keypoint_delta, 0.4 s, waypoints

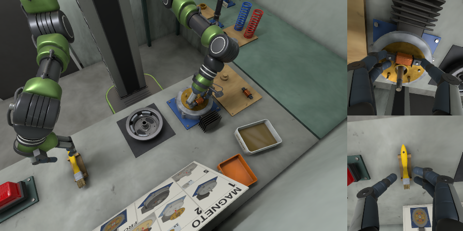R -364 562 163, -1 100 1, 83 0 55, 34, tips 0 -26 145, 12 25 146, -12 25 146. L 111 590 405, 0 100 1, -75 1 -66, 63, tips 0 39 145, 12 -44 147, -12 -37 146. Base. Camera 665, 1 87 49, 100 -1 0

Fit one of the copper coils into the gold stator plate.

R500500500497500498504500503t500500500i500500500m500500500 L500493500493500494507499506t500505500i500495500m500495500 B500500500
